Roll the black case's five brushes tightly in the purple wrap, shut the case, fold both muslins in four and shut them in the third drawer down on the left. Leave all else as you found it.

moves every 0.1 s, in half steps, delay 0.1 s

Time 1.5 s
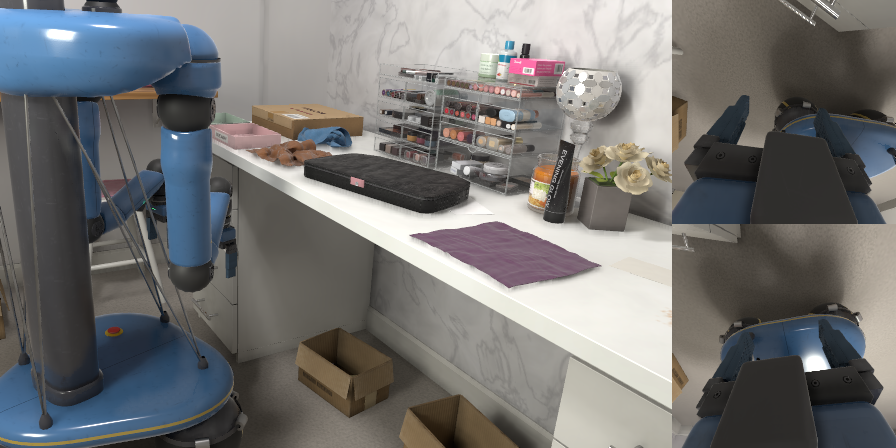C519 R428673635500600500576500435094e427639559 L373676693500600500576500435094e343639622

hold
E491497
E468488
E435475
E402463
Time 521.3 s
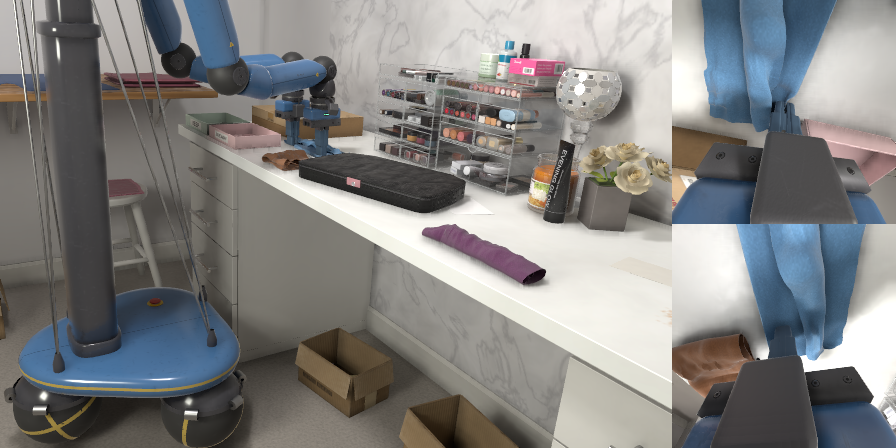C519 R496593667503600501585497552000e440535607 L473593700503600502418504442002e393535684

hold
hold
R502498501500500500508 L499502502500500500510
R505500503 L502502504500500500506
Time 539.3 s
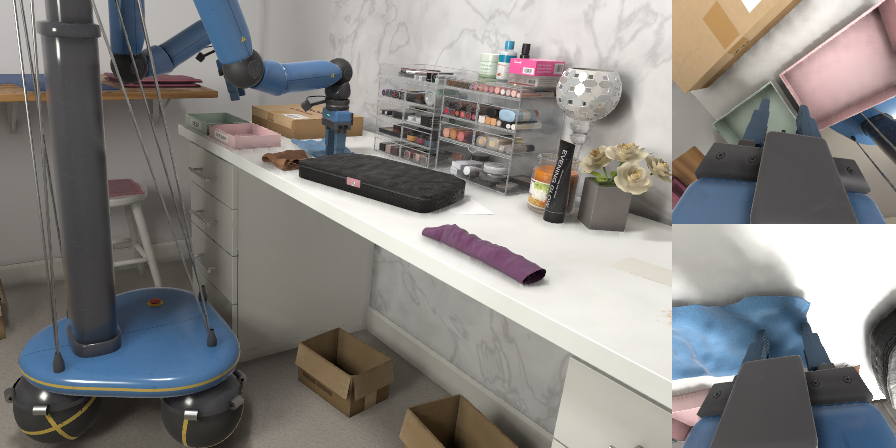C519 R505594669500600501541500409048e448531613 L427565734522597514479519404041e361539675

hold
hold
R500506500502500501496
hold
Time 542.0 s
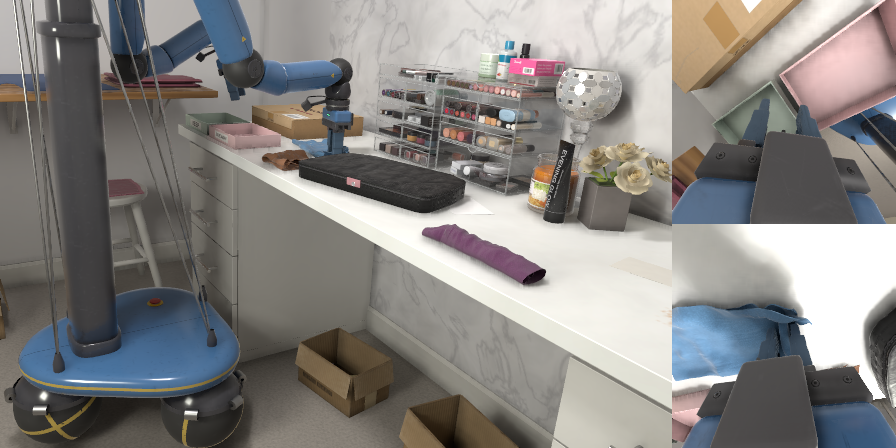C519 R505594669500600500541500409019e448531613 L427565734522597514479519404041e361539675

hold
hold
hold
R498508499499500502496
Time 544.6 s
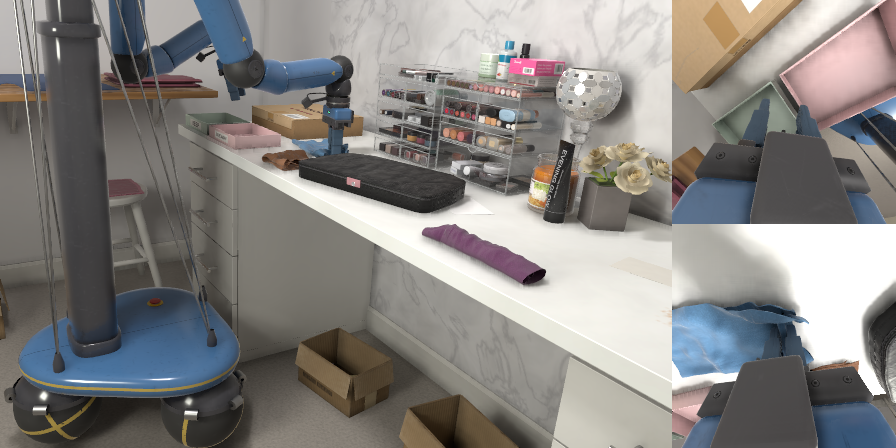C519 R505592669499600500539501408010e448531613 L427565734522597514479519404041e361539675

R496478507496500500500
R498478508497500498500
R496478510497500498500
R495478509496500500500
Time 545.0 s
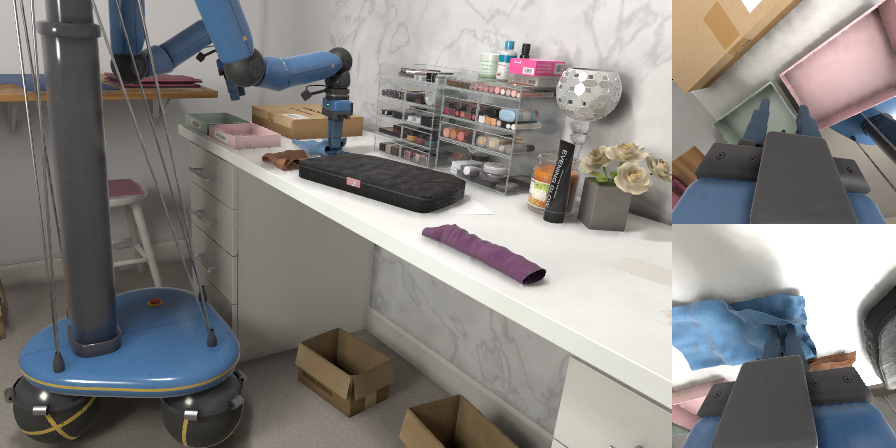C519 R504587671500600498538498408010e448530615 L427565734522597514479519404041e361539675

R496478507496500500500
R496482510497500498500
R494484513497500498500
R493486515497500498500
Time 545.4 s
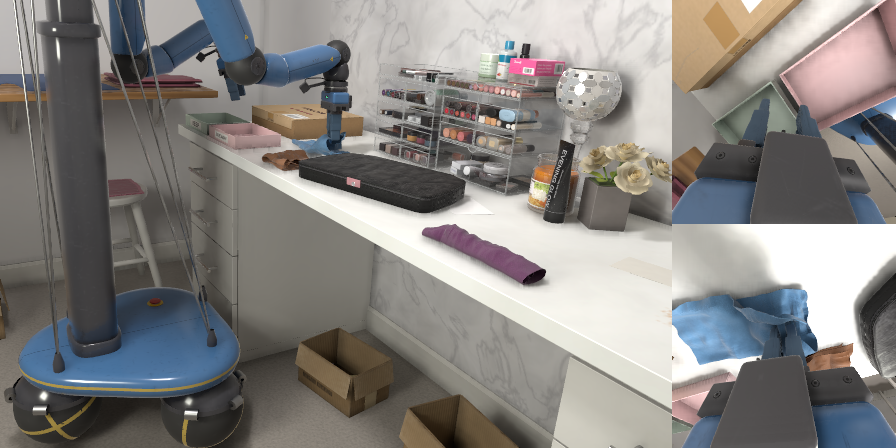C519 R503582673501600495538495408010e449529617 L427565734522597514479519404041e361539675

R495488516497500498500
R493488515496500500500
R493488515
R493488515498500499500
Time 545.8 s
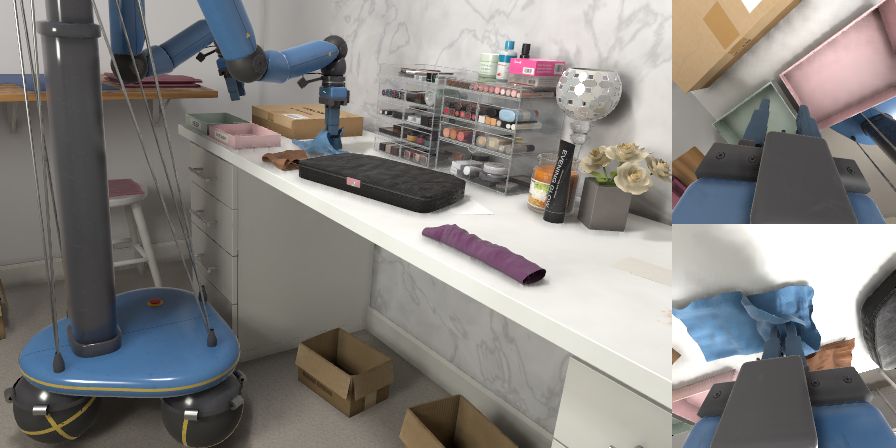C519 R502579676503600492538492408010e449528620 L427565734522597514479519404041e361539675

R493488515497500498500
R493490519497500498500
R491494523497500498500
R491496523496500500500
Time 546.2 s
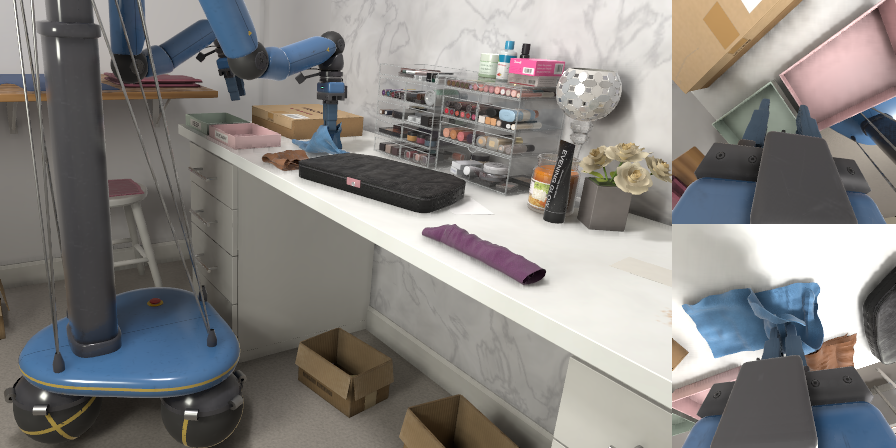C519 R501577680504599490538489408010e449527623 L427565734522597514479519404041e361539675

R489498522496500500500
R491496523497500498500
R491498523497500498500
R492502521497500498500
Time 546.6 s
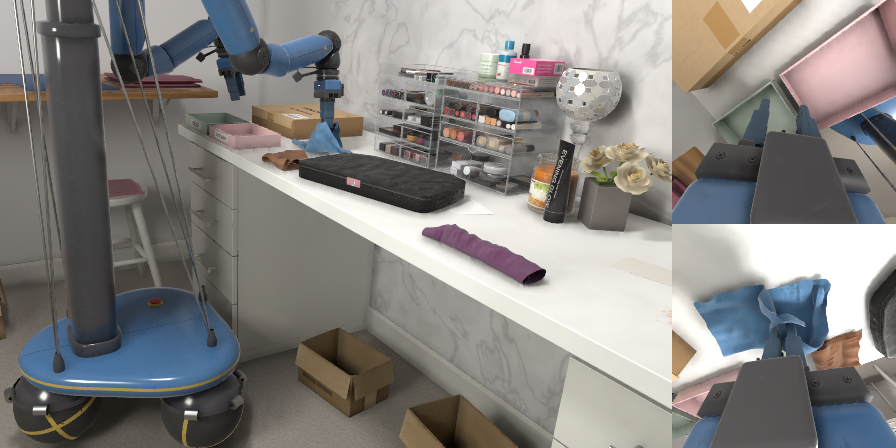C519 R498576685505599487538486408010e450524628 L427565734522597514479519404041e361539675

R492506516497500498500
R492508516
R494508517498500499500
R493508515497500498500
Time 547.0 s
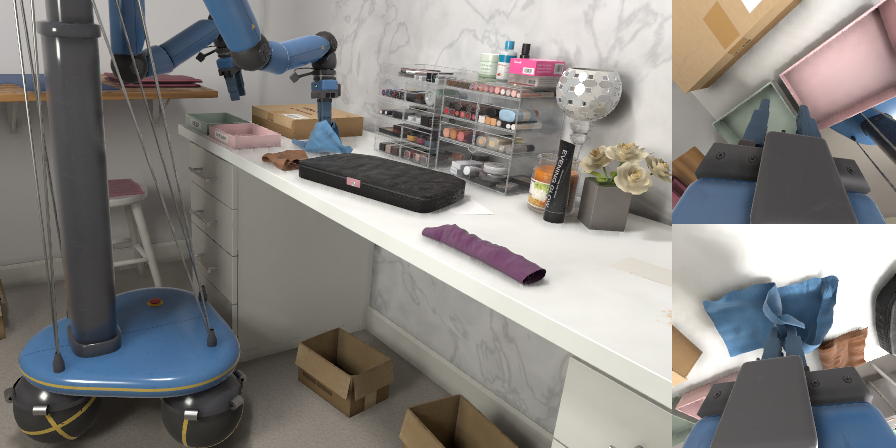C519 R497578689506599484537483409010e450522631 L427565734522597514479519404041e361539675

R493508515497500498500
R494508517498500499500
R494508517498500499500
R493512515496500500500
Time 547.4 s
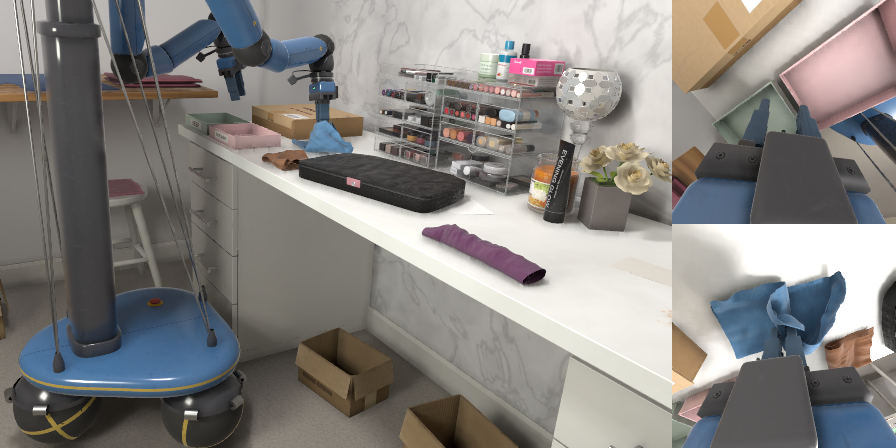C519 R495579693507598482537481409010e450520635 L427565734522597514479519404041e361539675

R493514515496500500500
R493516515497500498500
R494516513497500498500
R494516513497500498500
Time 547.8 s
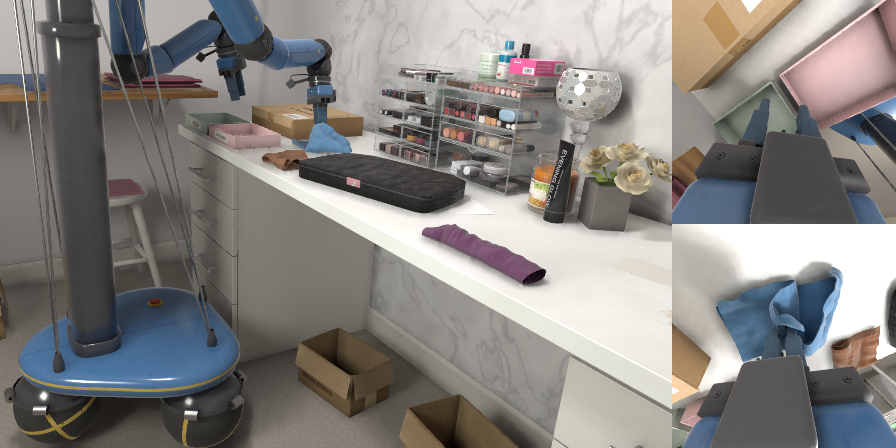C519 R494583696508597479537477410010e450516639 L427565734522597514479519404041e361539675

R494516513497500498500
R494516513497500498500
R494518513497500498500
R495520511497500498500
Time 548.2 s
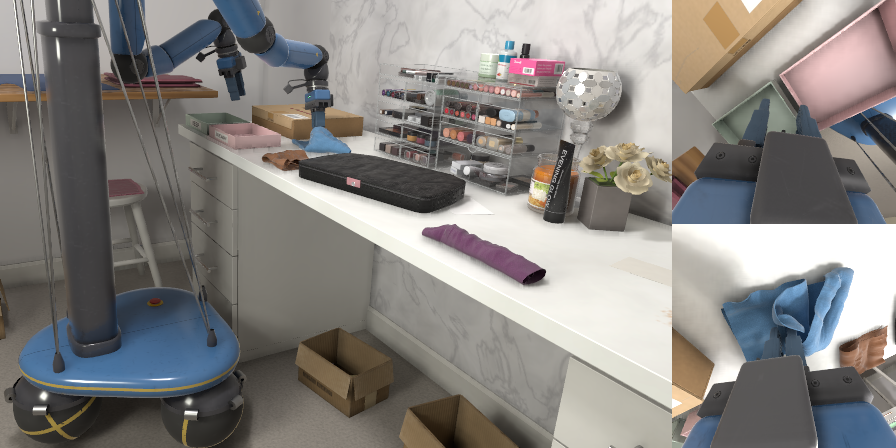C519 R493587699509597476536474411010e451512644 L427565734522597514479519404041e361539675

R496516510497500498500
R499508506
R499502502
hold
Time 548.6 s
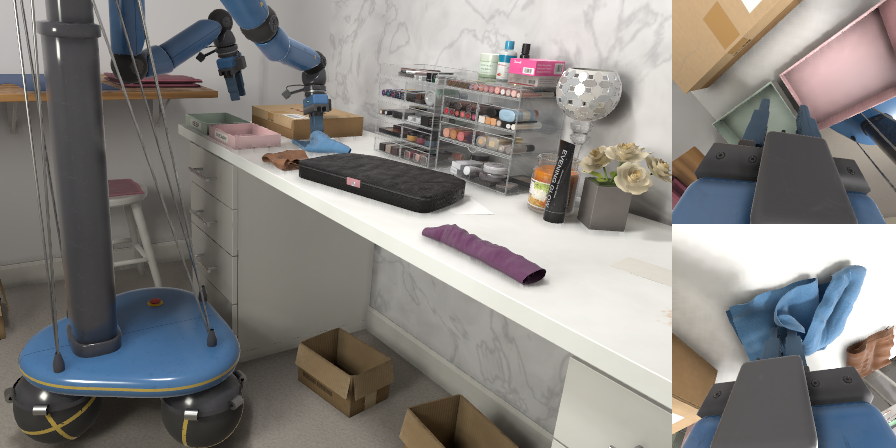C519 R492590701511596473536471411010e452506650 L427565734522597514479519404041e361539675

hold
hold
R499500502502500501513
R498498503505500503500
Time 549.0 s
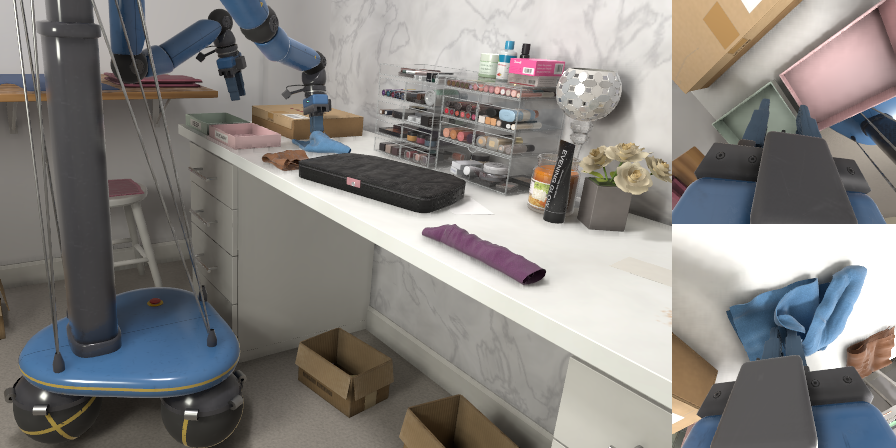C519 R492590701511596474536472411010e452506649 L427565734522597514479519404041e361539675

R497496505505500503500
R499496506506500501500
R499496506508500502500
R497498505508500502526
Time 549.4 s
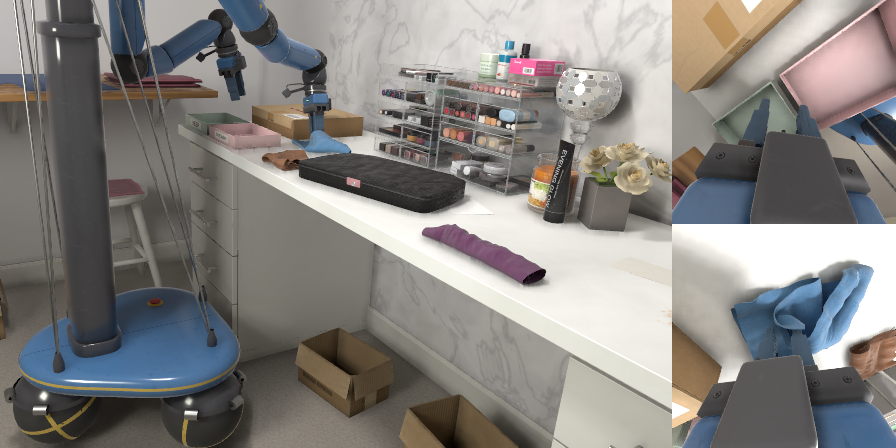C519 R491589702509597477537476410023e452508648 L427565734522597514479519404041e361539675

R499498506508500502500
R497502505507500504500
R497502505507500504500
R498500508506500501500
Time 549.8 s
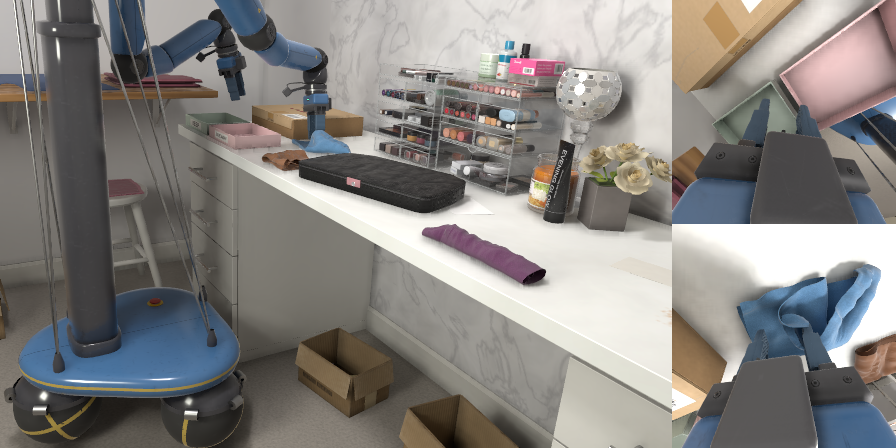C519 R491589703506598483537482409049e451511645 L427565734522597514479519404041e361539675

R498500508508500502500
R496500507508500502500
R497502505508500502500
R496502507508500502500
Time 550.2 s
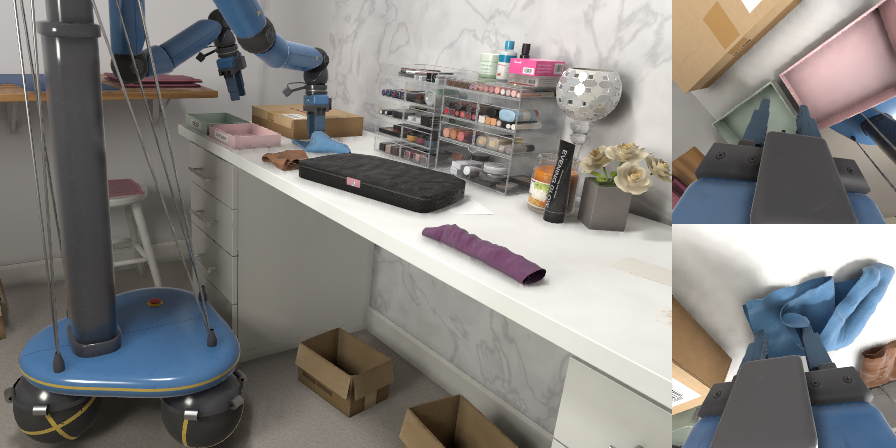C519 R490590705505599488537488408049e451513643 L427565734522597514479519404041e361539675

R496500510511500505500
R495500511516500508500
R495502511518500509500
R497500512519500507494
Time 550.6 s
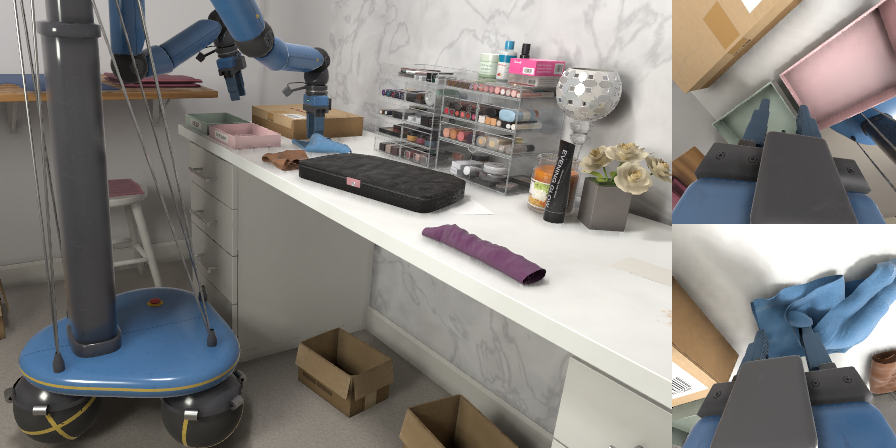C519 R489590707501600498538497407049e451516640 L427565734522597514479519404041e361539675

R494500513519500507500
R492498516518500509500
R492498516516500508500
R493496515516500505500
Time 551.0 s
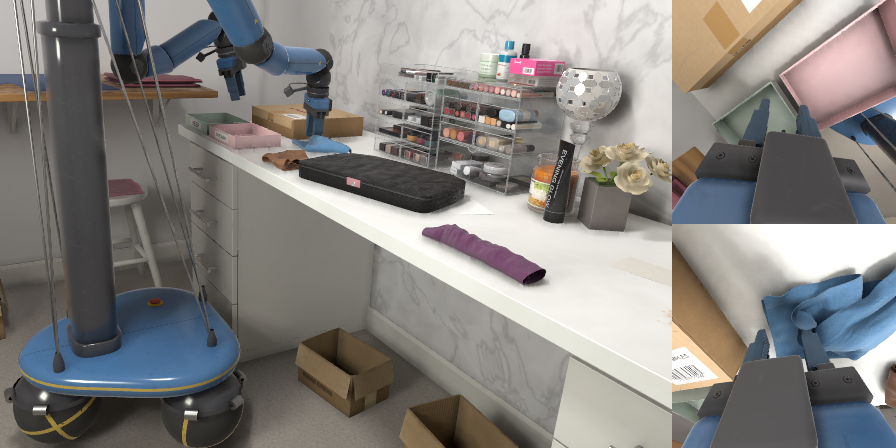C519 R488590710495599512537513408043e450519636 L427565734522597514479519404041e361539675

R495488511
R498482503
R499478502497500501500
R497478501496500500500
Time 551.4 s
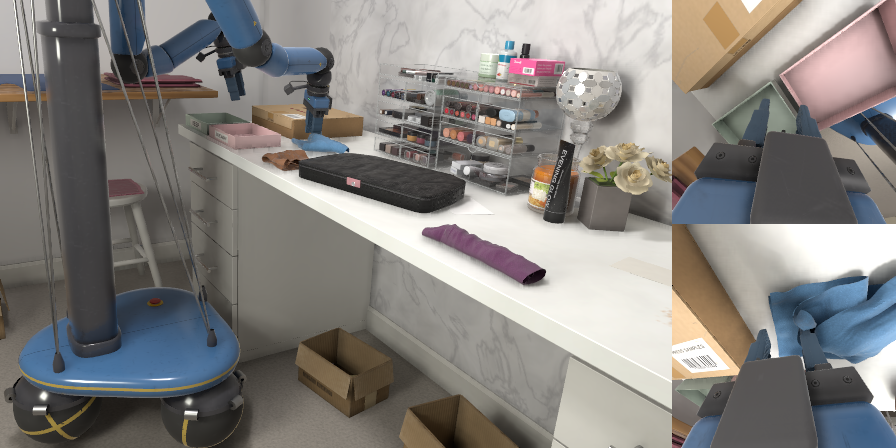C519 R487588713493598519537520409043e450520634 L427565734522597514479519404041e361539675

R499476502497500498500
R500478500497500498500
R504478493492500498500
R506478487489500495500
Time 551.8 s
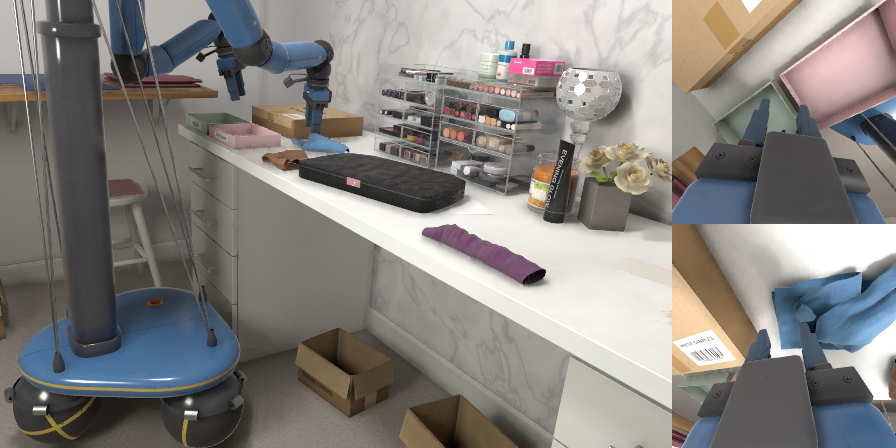C519 R487583713493599516537517409043e450520635 L427565734522597514479519404041e361539675

R506476483487500494500
R508476484485500493500
R508478484485500493500
R505480484486500496500
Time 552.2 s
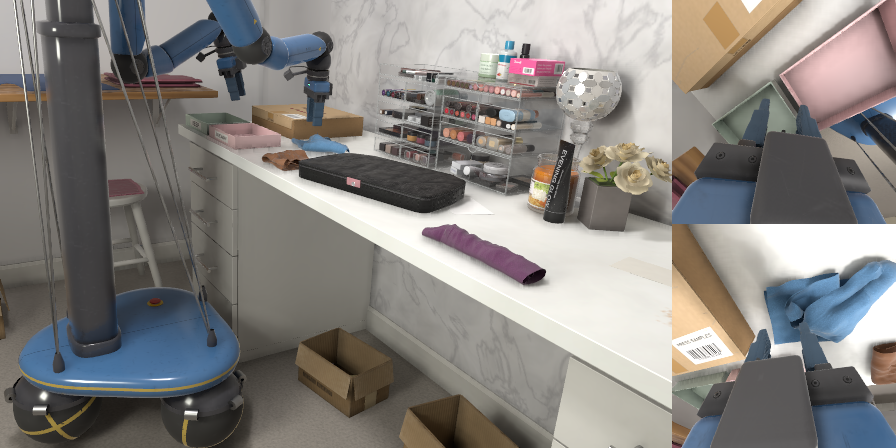C519 R489578709497600506538507408043e450518637 L427565734522597514479519404041e361539675

R502486489492500498500
hold
R500500500
hold
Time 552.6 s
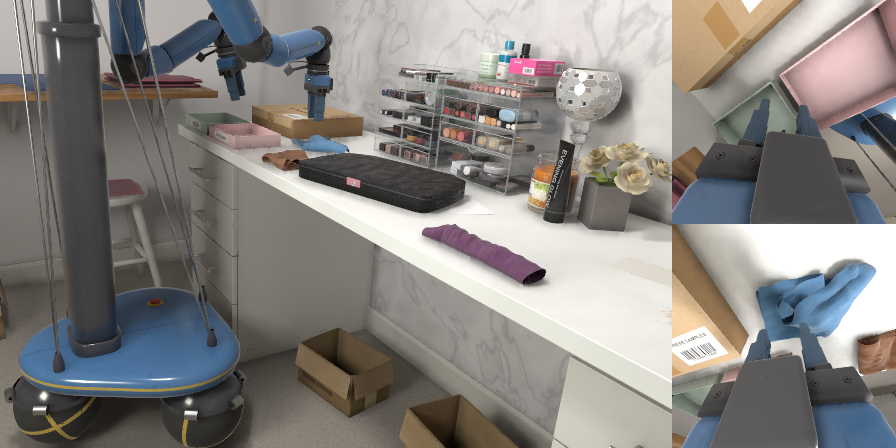C519 R489575707500600500538500407043e450518638 L427565734522597514479519404041e361539675

R500500500500498500519
R500502500500484500500
R501504498500468500500
R503506499500464500500
R504506498500464500500
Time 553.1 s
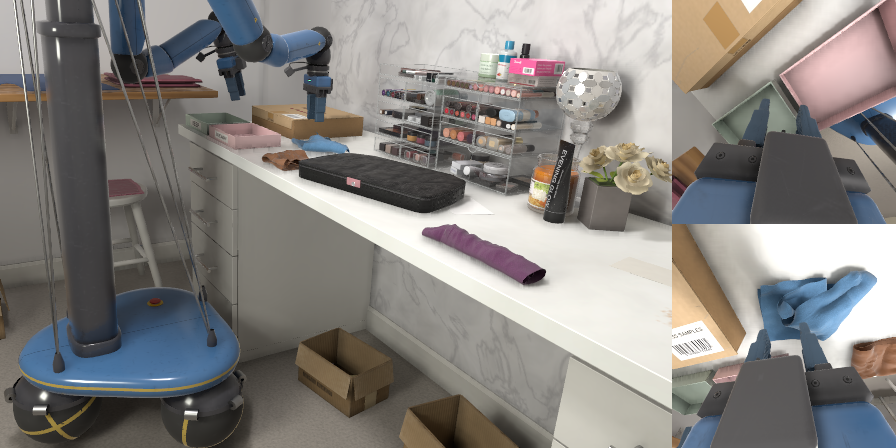C519 R490575707500600500549500413044e450518638 L427565734522597514479519404041e361539675

R502506497500462500500
R501506498500462500500
R501506498500464500500
R501504498500464500500
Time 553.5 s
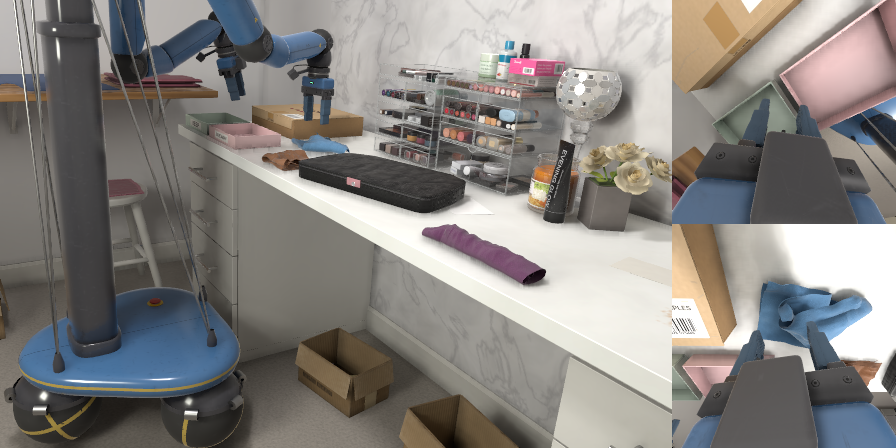C519 R490577707500600500572500430062e450518638 L427565734522597514479519404041e361539675

R501506498500464500500
R503506499500464500500
R504504498500464500500
R504504498500464500500
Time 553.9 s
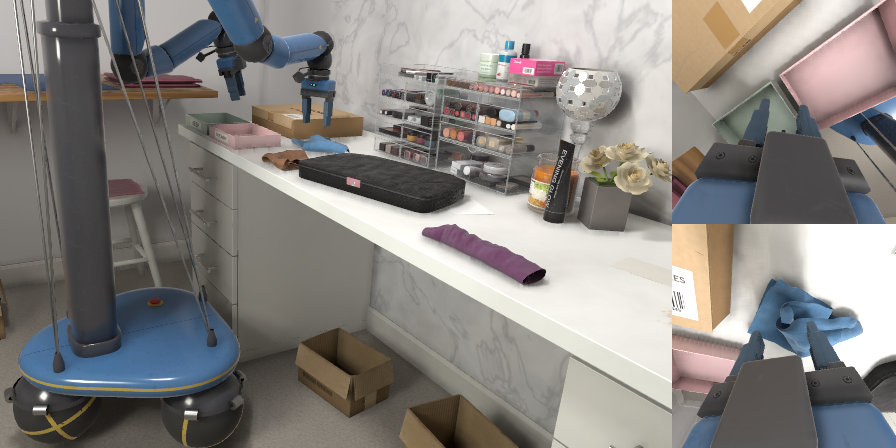C519 R491578706500600500588500453062e450518638 L427565734522597514479519404041e361539675

R501506498500462500500
R501506498500462500500
R501506498500464500500
R502506497500464500500
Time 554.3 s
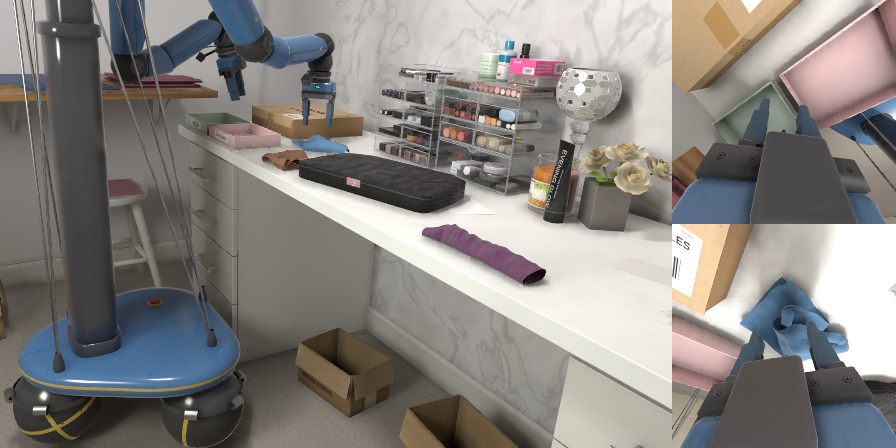C519 R491580706500600500598500481062e451518637 L427565734522597514479519404041e361539675

R504504498501464498500
R503504499501464498500
R501506498500464500500
R501506498500464500500
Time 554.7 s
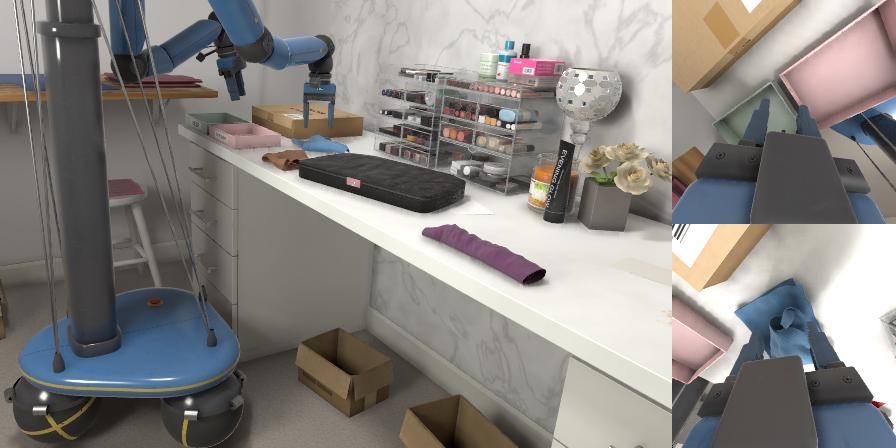C519 R492581706500600500600500509062e451518637 L427565734522597514479519404041e361539675

R503506499500464500500
R502508497500466500500
R501520498500480500500
R501536498500494500500
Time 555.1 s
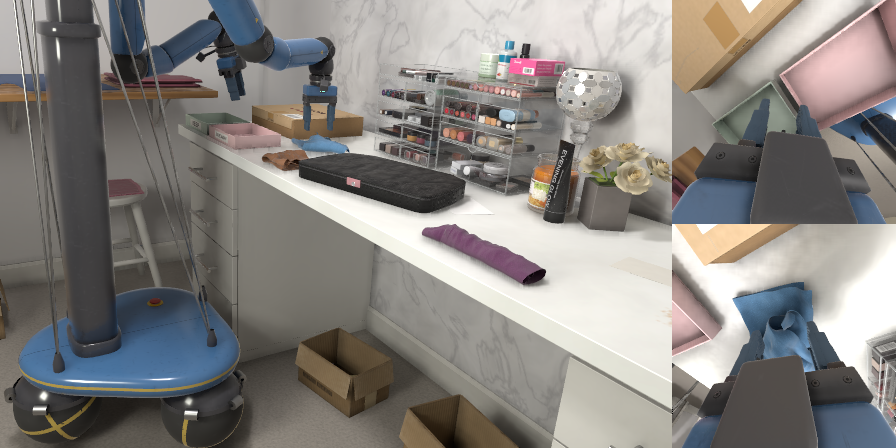C519 R492582705500600500593500536062e451518637 L427565734522597514479519404041e361539675

R501544498
R501540498
R500524500
hold
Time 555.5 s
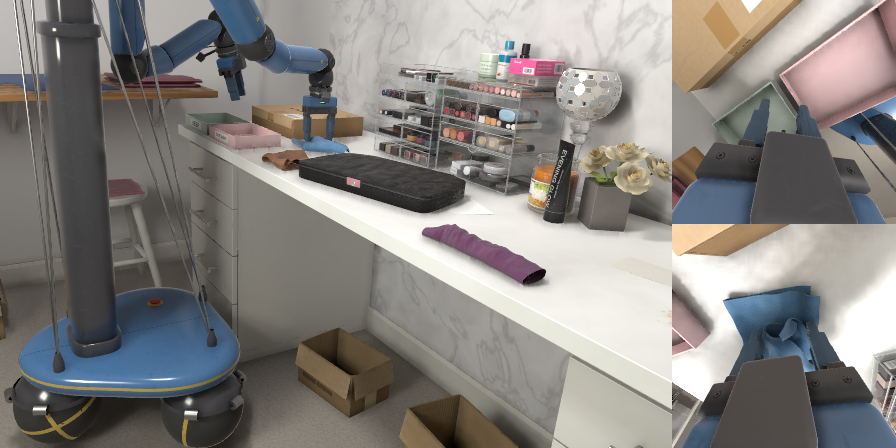C519 R492591705500600500592500538062e452517638 L427565734522597514479519404041e361539675

hold
hold
R498498499500500500497
R500500500500500500496
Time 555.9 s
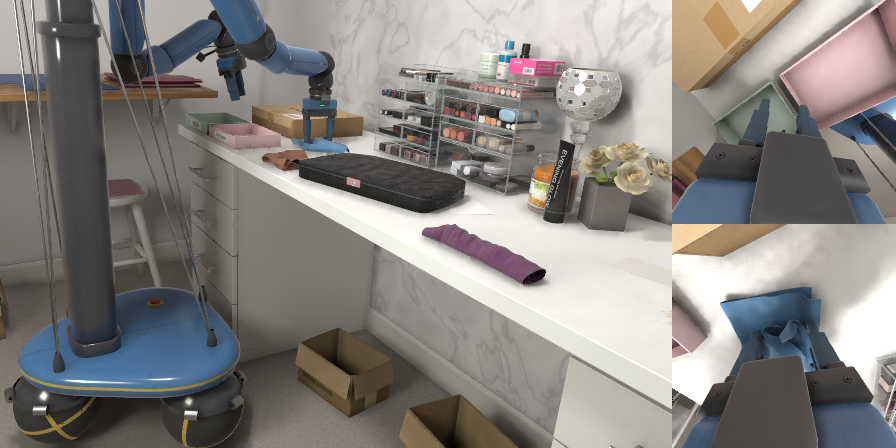C519 R492592705500600500592500538062e452517638 L427565734522597514479519404041e361539675

R500500500500500500509
hold
hold
R500500500500500500497
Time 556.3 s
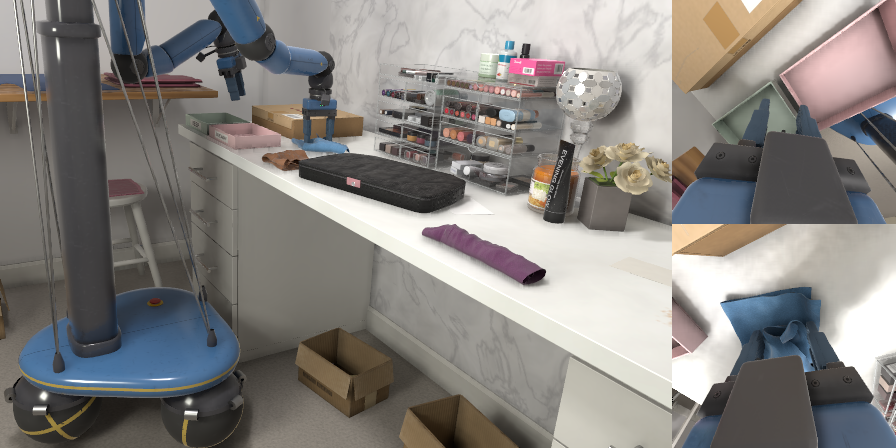C519 R492592705500600500592500538061e452517638 L427565734522597514479519404041e361539675

hold
hold
R500498500500500500509
R500498500500500500497
hold
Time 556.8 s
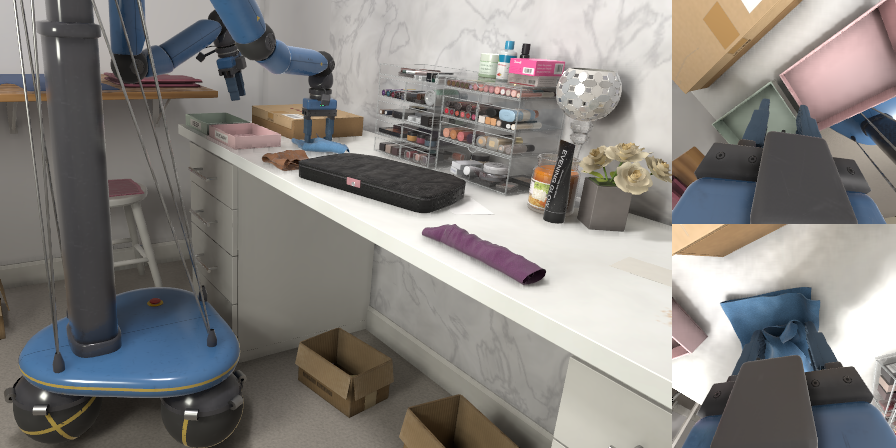C519 R492592705500600500592500538058e452517638 L427565734522597514479519404041e361539675

hold
hold
R500500500500500500497
hold
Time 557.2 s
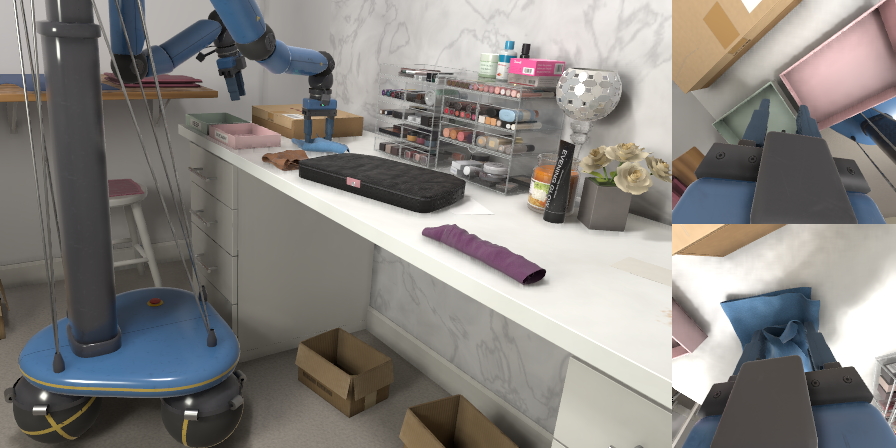C519 R492592705500600500592500538054e452516638 L427565734522597514479519404041e361539675

R500500500500500500497
hold
R498500499500500500497
hold
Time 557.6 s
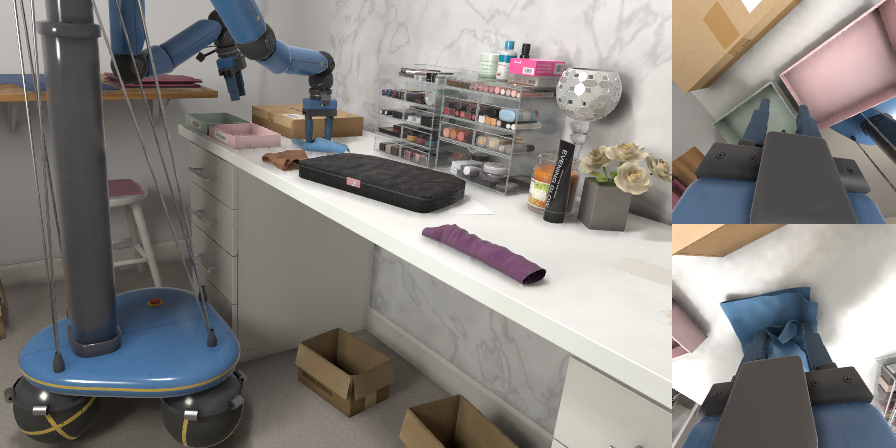C519 R492592705500600500592500538048e452516638 L427565734522597514479519404041e361539675

hold
R500498500500500500497
hold
R500500500500500500497
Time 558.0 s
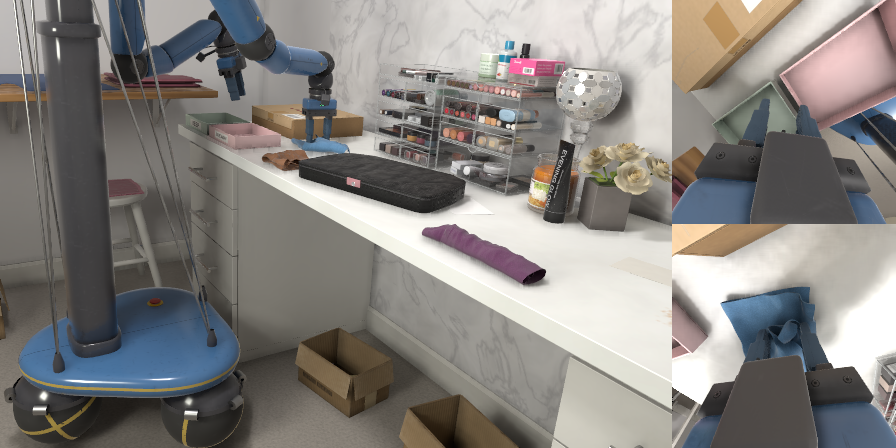C519 R492592705500600500592500538045e452517638 L427565734522597514479519404041e361539675

hold
R500500500500500500497
hold
R500500500500500500497
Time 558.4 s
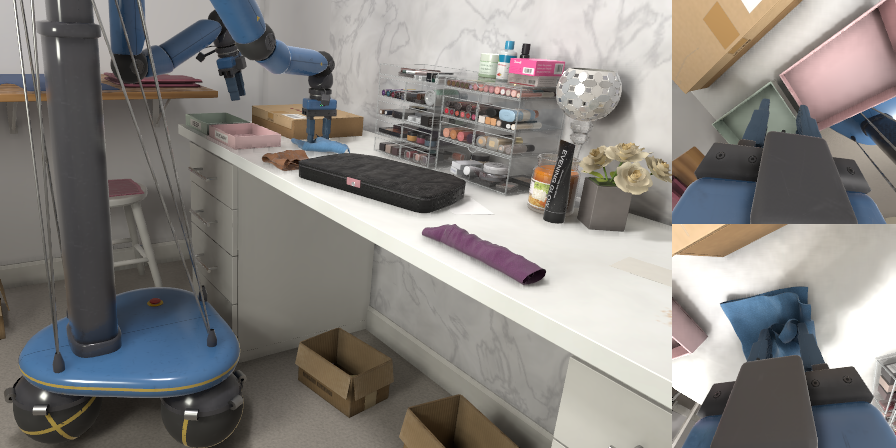C519 R492592705500600500592500538039e452516638 L427565734522597514479519404041e361539675

hold
R500500500500500500497
hold
R500498500500500500497
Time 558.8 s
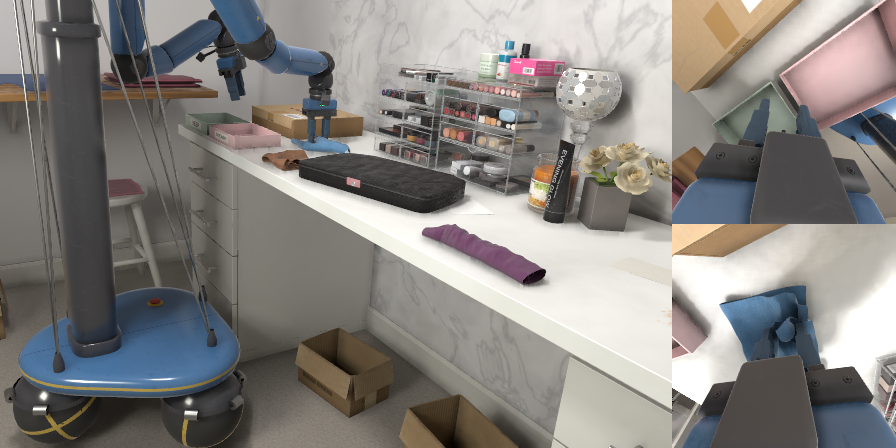C519 R492592705500600500592500538033e452516638 L427565734522597514479519404041e361539675

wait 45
R500500500500500500497
R500500500500500500509
hold
hold
hold
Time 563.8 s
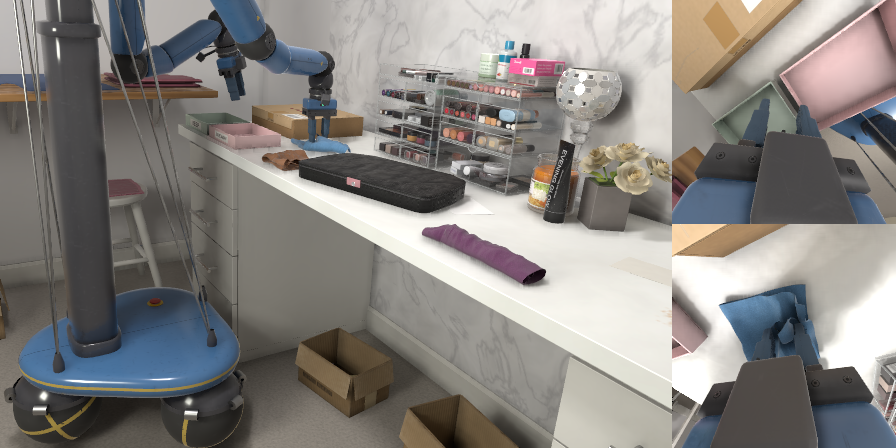C519 R492592705500600500592500538029e452516638 L427565734522597514479519404041e361539675

R499500497500500500497
R499500497500500500496
R500500500500500500509
R500500500500500500497
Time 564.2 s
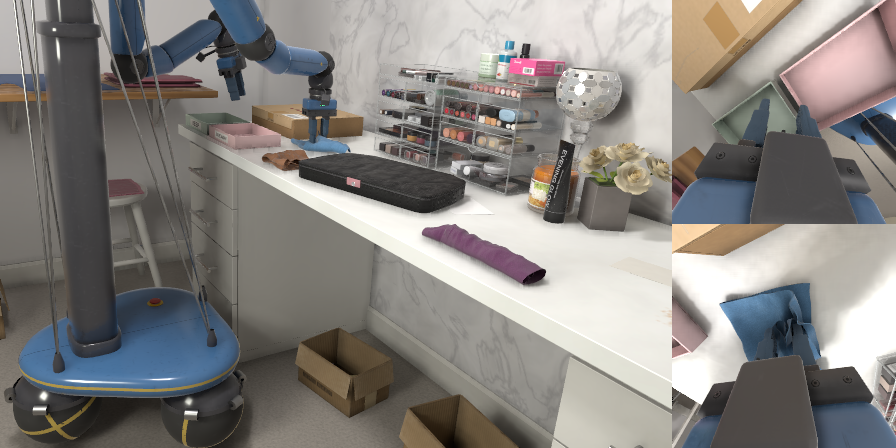C519 R492592705500600500592500538025e452517638 L427565734522597514479519404041e361539675

R500500500
hold
R500498500500500500497
hold
